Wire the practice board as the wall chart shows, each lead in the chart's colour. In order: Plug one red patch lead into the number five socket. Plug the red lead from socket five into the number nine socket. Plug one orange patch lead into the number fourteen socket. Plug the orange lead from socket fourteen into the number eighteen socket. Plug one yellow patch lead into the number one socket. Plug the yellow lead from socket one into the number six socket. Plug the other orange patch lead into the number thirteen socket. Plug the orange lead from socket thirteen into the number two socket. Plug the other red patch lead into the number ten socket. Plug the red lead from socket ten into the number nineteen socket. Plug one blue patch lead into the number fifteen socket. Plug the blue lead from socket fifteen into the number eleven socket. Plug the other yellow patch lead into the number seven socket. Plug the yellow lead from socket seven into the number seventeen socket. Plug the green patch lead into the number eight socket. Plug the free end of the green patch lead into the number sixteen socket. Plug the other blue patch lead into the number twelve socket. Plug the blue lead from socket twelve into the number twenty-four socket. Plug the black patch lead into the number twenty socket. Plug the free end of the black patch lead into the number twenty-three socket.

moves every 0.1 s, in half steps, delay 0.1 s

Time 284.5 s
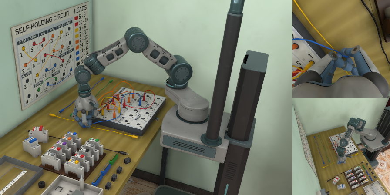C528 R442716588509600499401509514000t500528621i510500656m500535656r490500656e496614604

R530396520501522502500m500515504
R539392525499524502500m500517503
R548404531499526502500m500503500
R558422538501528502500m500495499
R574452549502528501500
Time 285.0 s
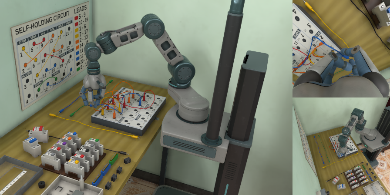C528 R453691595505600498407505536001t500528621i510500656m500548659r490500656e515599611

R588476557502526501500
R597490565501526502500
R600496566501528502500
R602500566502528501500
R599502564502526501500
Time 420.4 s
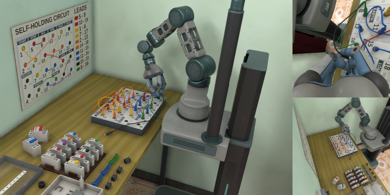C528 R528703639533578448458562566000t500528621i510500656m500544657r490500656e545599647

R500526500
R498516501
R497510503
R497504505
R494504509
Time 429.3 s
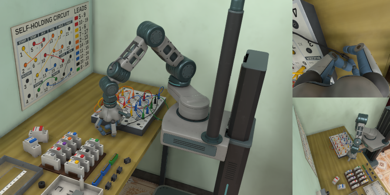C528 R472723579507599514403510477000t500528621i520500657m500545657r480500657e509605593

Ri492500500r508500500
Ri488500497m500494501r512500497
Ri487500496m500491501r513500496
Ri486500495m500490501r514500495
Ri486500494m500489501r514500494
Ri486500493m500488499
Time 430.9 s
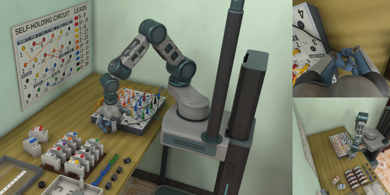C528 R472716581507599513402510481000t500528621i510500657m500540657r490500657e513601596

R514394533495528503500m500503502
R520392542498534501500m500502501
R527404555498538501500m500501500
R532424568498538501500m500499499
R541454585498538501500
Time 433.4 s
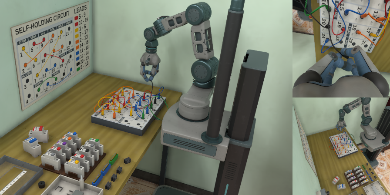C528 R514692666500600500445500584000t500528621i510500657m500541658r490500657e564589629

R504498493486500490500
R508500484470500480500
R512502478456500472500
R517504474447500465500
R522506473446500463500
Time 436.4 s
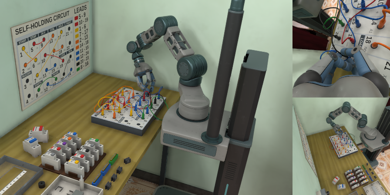C528 R515707664539571441461570559000t500528621i510500656m500541657r490500657e529616665

R492502514502500501500
R493504511511502507500
R497502505514500510500
R498502501512500509500
R498506499513500507500
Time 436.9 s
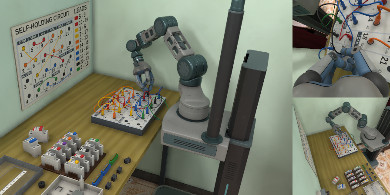C528 R513707666535576446458565564000t500528621i510500656m500541657r490500657e531615664

R501510498513500507500e527494482
R503512497512500509500
R503516497514500510500
R501516496513500507500
R501514498511500507500
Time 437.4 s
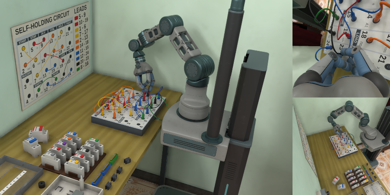C528 R514709666530584455454554570000t500528621i510500656m500541657r490500657e537612658

hold
R500514500503502503500
hold
hold
R498506499
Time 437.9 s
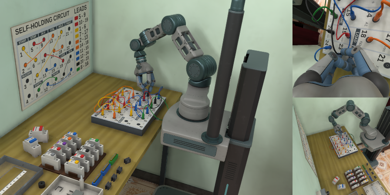C528 R514709666528586458453551572000t500528621i510500656m500541657r490500656e539611657

R498498499
R500498500
hold
hold
Ri505500499m500504500r495500499
Ri508500500r492500500
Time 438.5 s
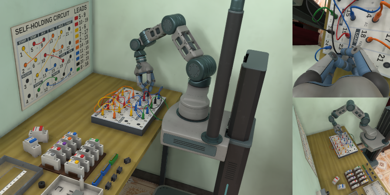C528 R514709666528586458453551572000t500528621i510500656m500541657r490500657e539610657

Ri508500500r492500500
Ri508500500r492500500
Ri506500501r494500501
Ri503500501r497500501
Ri500500501r499500501
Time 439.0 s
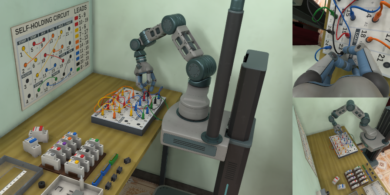C528 R514709666528586458453551572000t500528621i521500656m500545657r479500657e539610657

hold
Rr501500500
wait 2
R499504496514500510500
R502510494530500520500
R504510493537500524500
R503510495536500522500m500501500
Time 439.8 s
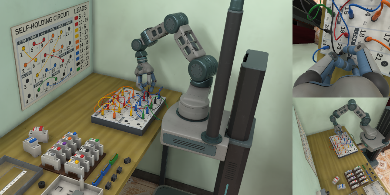C528 R514711666519593470449536578000t500528621i520500657m500544657r480500657e546604648

R501506498523498514500
hold
hold
hold
hold
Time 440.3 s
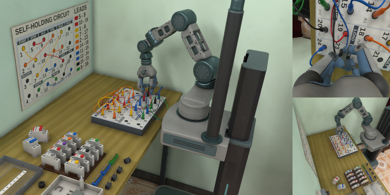C528 R514712666511598483446520582000t500528621i520500657m500545657r480500657e550601643

hold
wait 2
Ri485500494r516500493
Ri482500490r518500490
Ri482500490r518500490
Ri482500489r518500489
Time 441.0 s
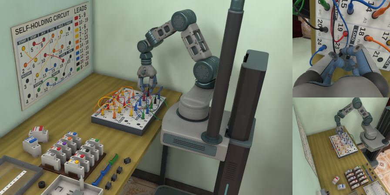C528 R514712666511598483446521582000t500528621i513500654m500545657r486500655e550601643

hold
Ri483500489
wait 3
R500496500
R500492500
R500490500
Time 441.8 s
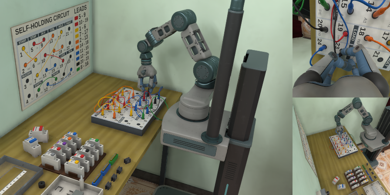C528 R514711666511598483446521582000t500528621i512500654m500545657r487500655e550601643

R500490500
R500492500
R500492500
R500488500
R500484500496502499500
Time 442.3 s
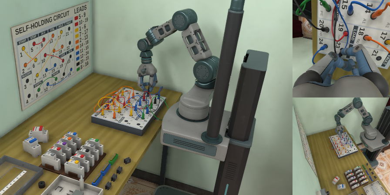C528 R514709666511598483446520582000t500528621i512500654m500545657r487500655e551600643

R501484496486502492500
R502488492476500483500
R511494480470498480500
R521498468468498479500
R527502462474500483500e484524529
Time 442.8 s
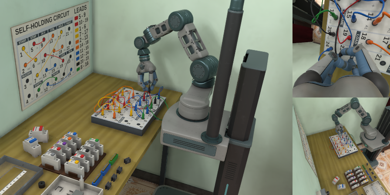C528 R517706661524590463450544575000t500528621i512500654m500545657r487500655e546604650

R525508461479500486500
R519514474487500493500
R507516489495500497500
R494512509
R483504524
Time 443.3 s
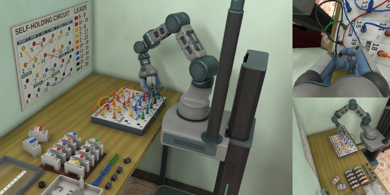C528 R520709656530584455454554570000t500528621i512500654m500545657r486500655e543607653

R475500539
R470500544
R469502546
R472500544
R482500528
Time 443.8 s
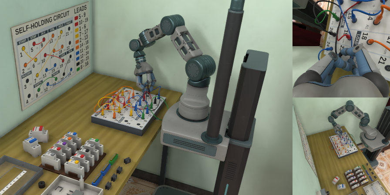C528 R513709667530584454454555570000t500528621i512500654m500543657r486500655e537613659

hold
hold
hold
R500502500505500503500
R503502497511500507500
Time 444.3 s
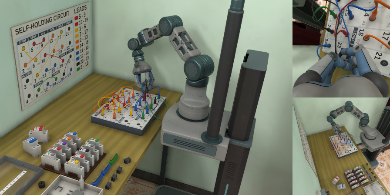C528 R512709668529585456453553571000t500528621i512500654m500541656r486500655e537613659

R503502495513502507500
R503504495513500507500
R503504495511500507500
R503504495513500507500
R504506493514500510500e528488472
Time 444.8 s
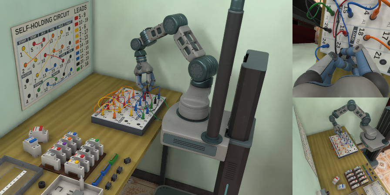C528 R513710667523591465450542576000t500528621i512500654m500542656r487500655e542608653

R504506491516500510500
R506506491516500510500
R504508491514500510500
R504510493513500507500
R503510497509500506500
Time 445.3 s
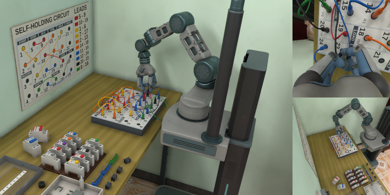C528 R514711666514597478447526581000t500528621i512500654m500543657r487500654e549604645

R501512498505500503500
R501514498503500503500
hold
hold
Ri502500498r498500498
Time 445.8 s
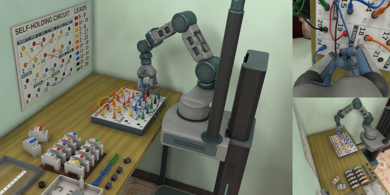C528 R514712666512598482446522582000t500528621i512500653m500542656r487500654e550603644

Ri508500499r492500499
Ri508500499r492500499
Ri508500499r492500499
Ri506500502r495500502
Ri502500504r499500504
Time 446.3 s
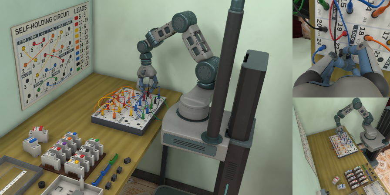C528 R514712666511598482446521582000t500528621i521500652m500542656r478500653e550603644

Ri497500502r504500502
Ri496500502r504500502
Ri498500503r502500502
Ri500500503
hold
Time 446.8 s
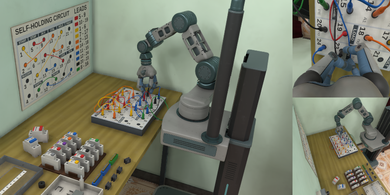C528 R514712666511598482446521582000t500528621i520500657m500542656r480500657e550603644

hold
R501506498493500496500
R500504500489500493500
R500500500483500487500
R500496500476500483500
R498494501472500482500
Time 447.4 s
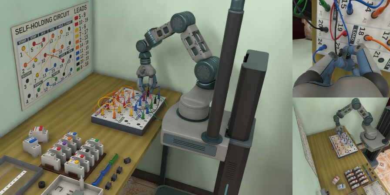C528 R513711666516596475448530580000t500528621i520500658m500543656r480500658e547606648

R499494502470500482500
R500494500472500480500
R500492500474498481500
R500494500479498486500
R500496500486500492500
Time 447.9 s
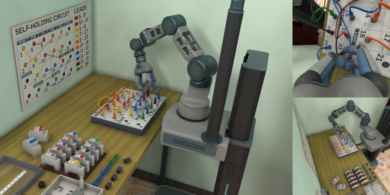C528 R513708666530584455454554570000t500528621i520500658m500544657r480500658e537613659

R502498501
R502500501497500497500
hold
hold
hold
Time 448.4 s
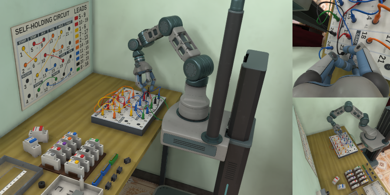C528 R513708666532581451456559568000t500528621i520500658m500545657r480500658e536614661

Ri492500500r508500500
Ri487500496r513500496
Ri486500496r514500496
Ri487500494r513500494
Ri487500494r515500493
Ri484500492r516500492
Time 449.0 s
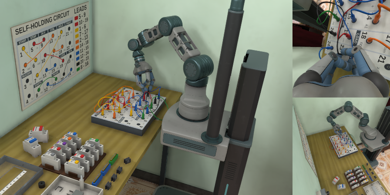C528 R513708666532581451456559568000t500528621i510500656m500544657r490500656e536614661

hold
Ri484500491r515500491
hold
hold
R501508498503500503500
R501512498509500506500
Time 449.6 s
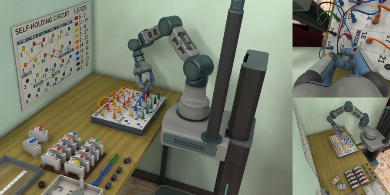C528 R513708666532581451456559568000t500528621i510500656m500544657r490500657e536614661

R501514496511500507500
R501518496511500507500
R501516496509500506500
R501514496507500504500
R501514498503500503500
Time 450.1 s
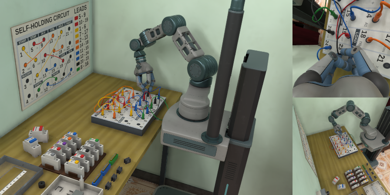C528 R514709666527587459452550573000t500528621i509500656m500542656r490500656e540611656

Re506510500
hold
hold
hold
R500504500
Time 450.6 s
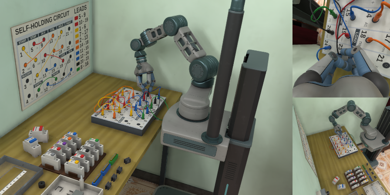C528 R514709666527587459452549573000t500528621i509500656m500542656r490500656e541612656

R499496502
R499496502
hold
R500498500
hold
Ri504500499r496500499
Ri508500500r492500500
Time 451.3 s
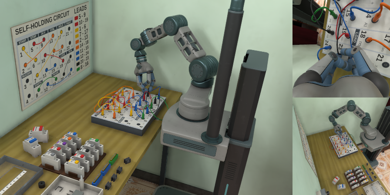C528 R514709666527587459452549573000t500528621i510500656m500544657r489500656e542611656

Ri508500500r492500500
Ri508500500r492500500
Ri507500501r495500501
Ri504500501r498500501
Ri501500501
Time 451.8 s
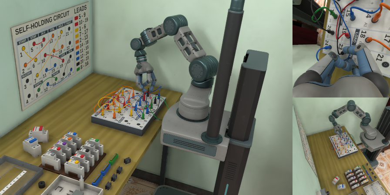C528 R514709666527587459452549573000t500528621i521500657m500545657r480500657e542611656

hold
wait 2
R501474498507500504500
R501444498514500508500
R503418497519500513500
R503408497523500514500
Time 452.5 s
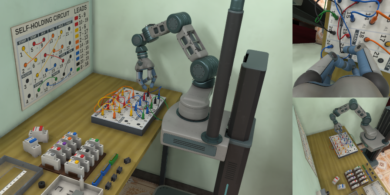C528 R514699666521592467449539577000t500528621i520500657m500545657r480500657e548603649

R501416496521500514500
R501434496516500510500
R501464498509500506500
R500488500
hold
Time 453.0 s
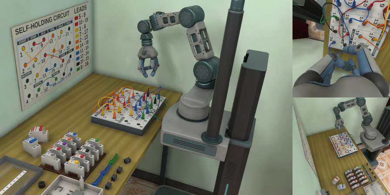C528 R514684665513597479447525581000t500528621i520500657m500545657r480500657e558595638

hold
R497490512504500501500t500486515i506500500m500483500r494500500
R493478525507500504500t500453533i518500500m500494500r482500500
R486462544513500507500t500427534i529500500m500508500r471500500
R479448563518500511500t500430522i537500500m500526500r463500500
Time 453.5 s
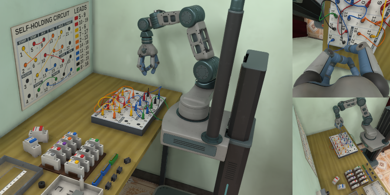C528 R512680671510598484446519582032t500488651i534500657m500539657r466500657e558594638

R477440570521500514500t500442507i540500500m500535500r460500500
R480442567521500514500t500454501i541500500m500539500r459500500
R484456552516500510500t500462500i536500500m500536500r464500500e504504501
R489472534511500507500i524500499m500524499r476500499
R493488517t500487499
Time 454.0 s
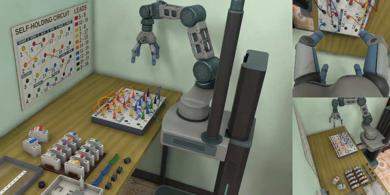C528 R507667686500600499445501584159t500411659i589500658m500590658r411500658e560594638

Rt500495499m500504499
R500500500
hold
hold
hold
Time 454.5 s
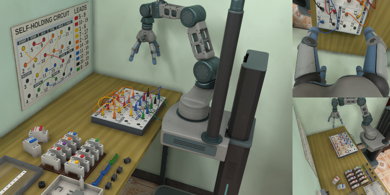C528 R507667687500600500445500584161t500406658i593500657m500593657r407500657e559594638

hold
hold
hold
hold
hold
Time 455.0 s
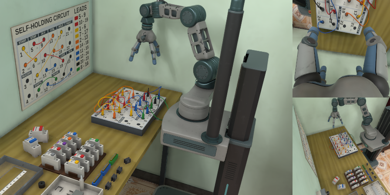C528 R507667687500600500445500584161t500406658i593500657m500594657r407500657e559594638

hold
hold
hold
hold
hold
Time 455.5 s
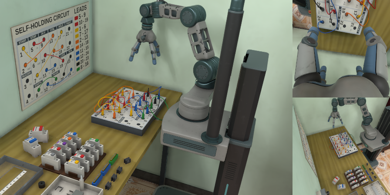C528 R507667687500600500445500584161t500406658i593500657m500594657r407500657e559594638

done
